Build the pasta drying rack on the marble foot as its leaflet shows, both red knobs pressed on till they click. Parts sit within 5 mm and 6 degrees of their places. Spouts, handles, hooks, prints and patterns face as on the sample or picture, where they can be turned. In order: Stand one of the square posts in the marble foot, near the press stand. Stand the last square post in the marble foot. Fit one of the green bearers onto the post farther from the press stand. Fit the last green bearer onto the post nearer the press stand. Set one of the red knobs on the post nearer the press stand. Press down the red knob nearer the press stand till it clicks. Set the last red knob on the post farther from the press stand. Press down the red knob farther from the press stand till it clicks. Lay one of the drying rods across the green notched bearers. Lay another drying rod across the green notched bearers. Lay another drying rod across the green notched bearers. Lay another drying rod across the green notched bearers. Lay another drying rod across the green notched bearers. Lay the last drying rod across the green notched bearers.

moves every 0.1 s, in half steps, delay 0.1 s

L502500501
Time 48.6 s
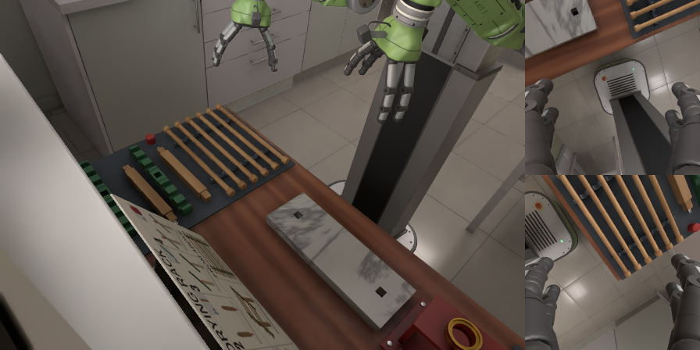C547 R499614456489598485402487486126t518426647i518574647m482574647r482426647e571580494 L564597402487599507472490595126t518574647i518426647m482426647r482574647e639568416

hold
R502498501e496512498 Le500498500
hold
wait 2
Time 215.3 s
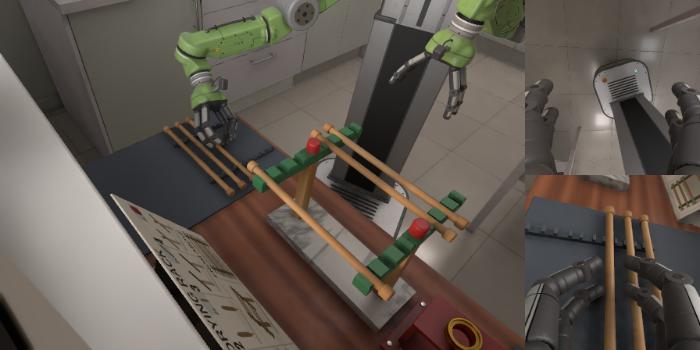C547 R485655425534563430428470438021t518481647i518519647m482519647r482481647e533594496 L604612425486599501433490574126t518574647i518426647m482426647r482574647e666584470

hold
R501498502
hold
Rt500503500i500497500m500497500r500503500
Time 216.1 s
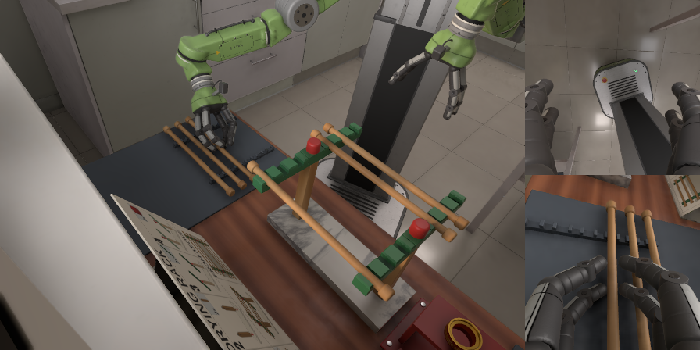C547 R485656425534563430428470438012t518487647i518514647m482514647r482486647e533594496 L604612425486599501433490574126t518574647i518426647m482426647r482574647e666584470

Rt500505500i500495500m500495500r500505500
Rt500505500i500495500m500500499r500500499
Rt500505500i500495500m500500499r500500499
Ri500495500
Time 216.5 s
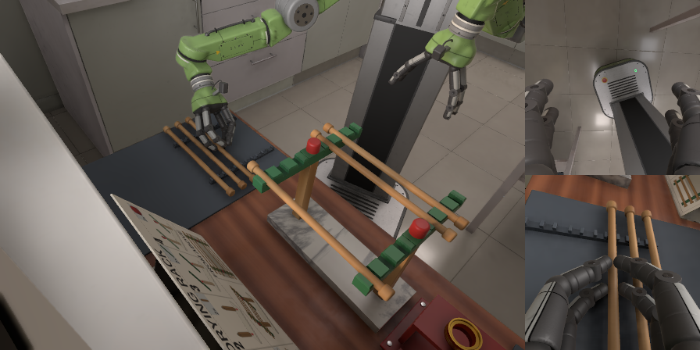C547 R485656425534563430428470438000t518493647i518509647m482513647r482487647e533594496 L604612425486599501433490574126t518574647i518426647m482426647r482574647e666584470

Rt500503498i500496498m500493498r500507498
Ri500496497m500492498r500508498
Ri500496497
hold
R503496500
R503484500
R503468500
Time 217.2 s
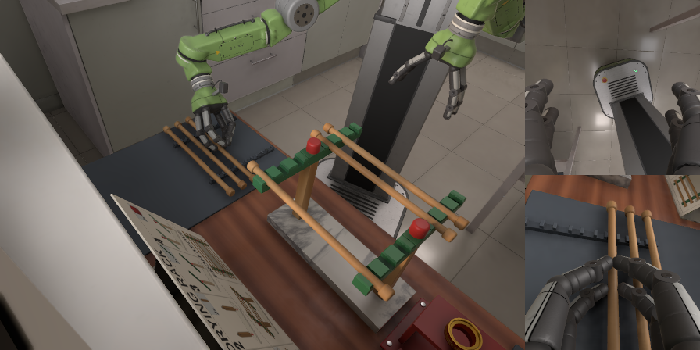C547 R485656425534563430428470438000t518494646i518507646m482512647r482488647e533594496 L604612425486599501433490574126t518574647i518426647m482426647r482574647e666584470

R503444500
R503420498
R504402489500502500500
R506392482
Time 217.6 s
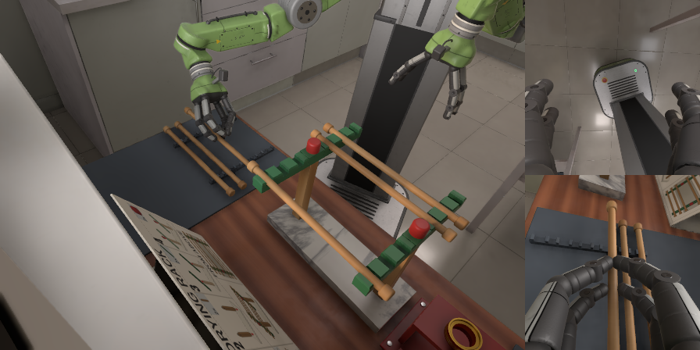C547 R485645425533563430427470438000t518494646i518507646m482512647r482488647e535592497 L604612425486599501433490574126t518574647i518426647m482426647r482574647e666584470

R509390473
R510390464
R514396456499500498500e496472482
R518400448e496474478
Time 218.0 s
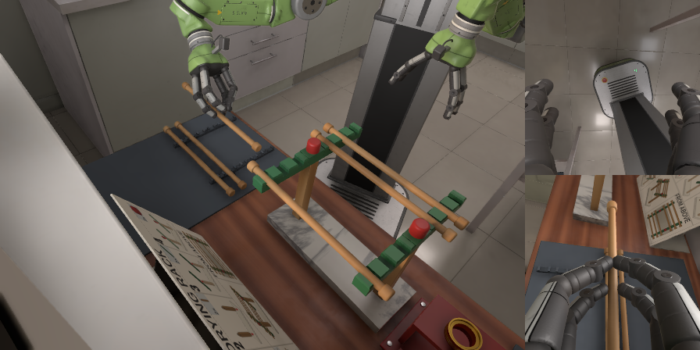C547 R486625421532563430427470439000t518494646i518507646m482512647r482488647e537585495 L604612425486599501433490574126t518574647i518426647m482426647r482574647e666584470

R522404437
R524410430500502500500
R529418424
R534426420
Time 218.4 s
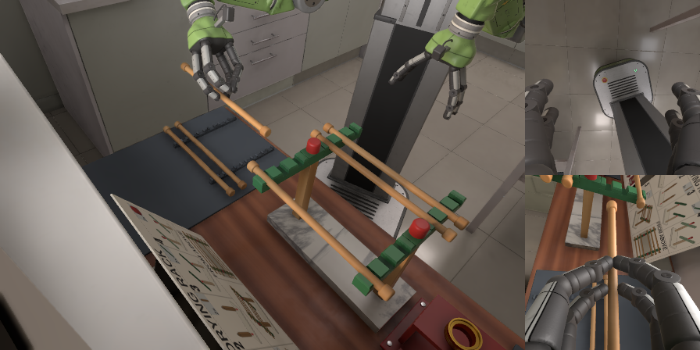C547 R491602406532563429426470440000t518494646i518507646m482512647r482488647e535579489 L604612425486599501433490574126t518574647i518426647m482426647r482574647e666584470

R537436415t500502499i500497499
R539444411498502501500
R544454407
R550462405
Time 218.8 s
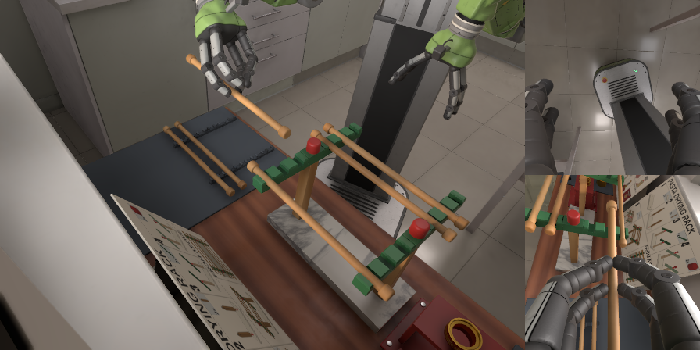C547 R498589388532563429426470440000t518494646i518507646m482512647r482488647e534573480 L604612425486599500433490574126t518574647i518426647m482426647r482574647e666584470

R554472404500502500500
R557482404
R561494406
R565504408
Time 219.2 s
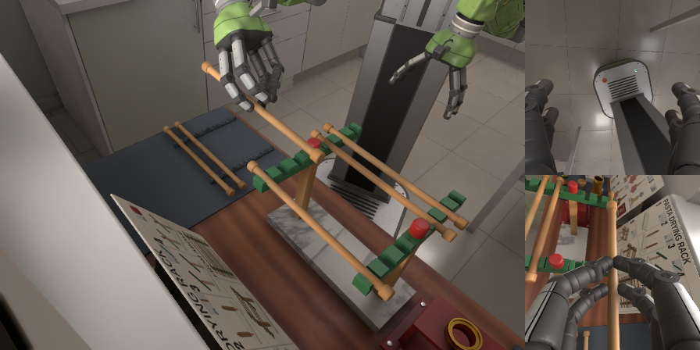C547 R509583367531564429425470440000t518494646i518507646m482512647r482488647e535567468 L604612425486599500433490574126t518574647i518426647m482426647r482574647e666584470

R569516413
R571526419
R573536425
R571548434
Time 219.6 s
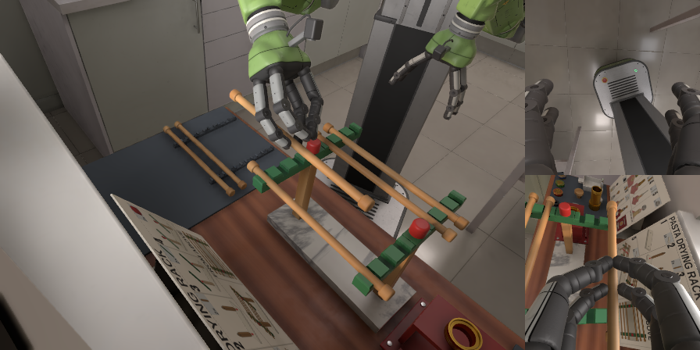C547 R521585350531564429425471440000t518494646i518507646m482512647r482488647e540565457 L604612425486599500433490574126t518574647i518426647m482426647r482574647e666584470

R560558450
R548564467
R526556485
R509542498
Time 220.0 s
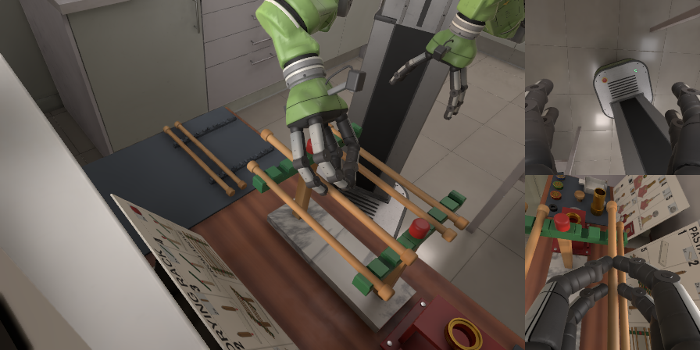C547 R537597336531563429425470441000t518494646i518507646m482512647r482488647e545567451 L605612425486599501433490574126t518574647i518426647m482426647r482574647e666584470

R502520503
hold
R500500503
hold
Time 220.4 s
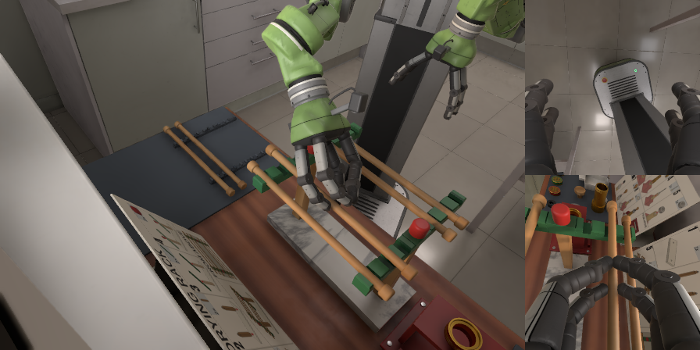C547 R538602335531563429425470441000t518494646i518507646m482512647r482488647e546570452 L604612425486599501433490574126t518574647i518426647m482426647r482574647e666584470

hold
hold
R500498503
R498498504
hold
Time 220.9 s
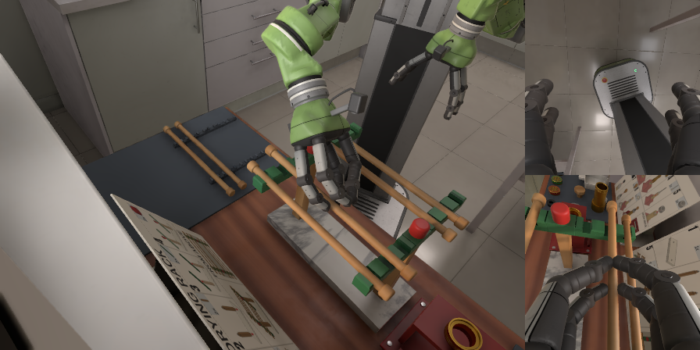C547 R538603335531563429425470441000t518494646i518507646m482512647r482488647e546570452 L604612425486599501433490574126t518574647i518426647m482426647r482574647e666584470

hold
hold
R502510503
R504520502
R504522502
